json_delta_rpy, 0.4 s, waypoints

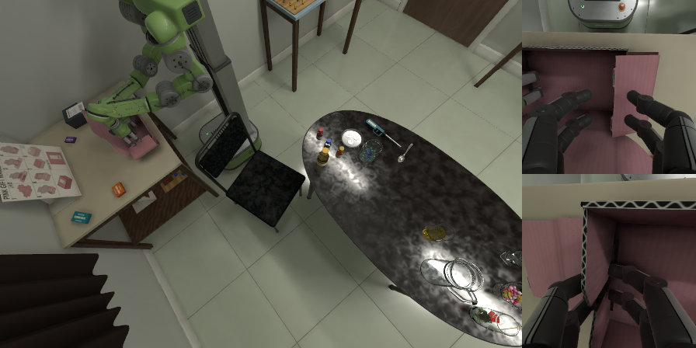R 506 -105 15, 3 -26 -97, -9 96 -26, 0, tips 19 -7 146, 18 5 144, -18 4 144, -18 -7 146. L 501 103 123, 0 -7 -100, -1 100 -7, 43, tips 18 30 146, 18 -29 147, -18 -29 147, -18 30 147. Base. Camera 209 1085 1092, -12 -34 -93, -79 60 -13

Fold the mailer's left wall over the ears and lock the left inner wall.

{"right": {"position": {"x": -1.3, "y": -0.9, "z": -7.3}, "rotation": {"roll": -0.1, "pitch": 0.6, "yaw": 0.1}, "thumb": {"thumb_x": 0.1, "thumb_y": 28.4, "thumb_z": -19.1}, "index": {"index_x": 0.0, "index_y": -37.6, "index_z": -27.8}, "middle": {"middle_x": 0.0, "middle_y": -37.9, "middle_z": -28.9}, "ring": {"ring_x": 0.0, "ring_y": 42.9, "ring_z": -32.0}}, "left": {"position": {"x": -2.5, "y": 57.5, "z": 7.7}, "rotation": {"roll": -20.0, "pitch": -0.2, "yaw": 0.1}, "grip": 0.44, "thumb": {"thumb_x": 0.0, "thumb_y": 6.0, "thumb_z": 0.0}, "index": {"index_x": 0.0, "index_y": -6.8, "index_z": 0.0}, "middle": {"middle_x": 0.0, "middle_y": -6.1, "middle_z": 0.0}, "ring": {"ring_x": 0.0, "ring_y": 6.5, "ring_z": 0.0}}, "base": {"forward": 0.0, "left": -0.1, "turn_left": 0.0}}
